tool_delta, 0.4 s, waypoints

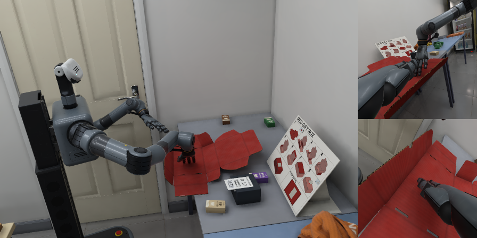R -37 969 1395, 1 96 -27, 2 27 96, 28, tips 58 103 74, 33 143 96, 6 152 102, -22 144 97. L -238 895 1674, 0 88 -48, -81 28 51, 29, tips 58 -103 74, 33 -143 96, 6 -153 102, -22 -144 97. Base. Camera 1770, -4 43 90, 100 8 0

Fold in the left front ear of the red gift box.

R503500511508502498485t500500500i500500500m500492508r500500500 L453576554533474502499i500500500m500501500r500500499 B500500500
